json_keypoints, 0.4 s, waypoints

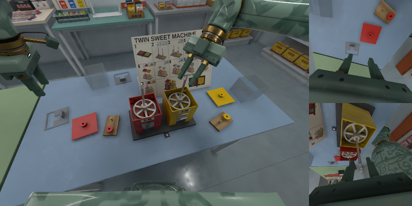R 466 -107 238, -45 45 -77, -71 -71 0, 34. L 436 371 231, -7 16 -98, -94 -34 1, 47. Base. Head 0 54. Camera 176 0 497, 59 0 -81, 0 -100 0
{"right": {"points": [519.8, -161.5, 330.3, 484.6, -88.2, 238.0, 446.6, -126.4, 237.9]}, "left": {"points": [444.3, 351.4, 348.9, 404.5, 359.5, 231.1, 467.2, 382.3, 230.4]}, "base": [0.0, 0.0, 0.000], "head": [0.001, 0.941]}

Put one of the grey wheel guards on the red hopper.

{"right": {"points": [490.9, -198.2, 422.3, 469.2, -138.0, 317.3, 431.1, -176.1, 317.1]}, "left": {"points": [470.4, 405.7, 255.4, 418.4, 428.6, 143.2, 487.7, 458.9, 142.7]}, "base": [0.1, 0.3, -0.001]}
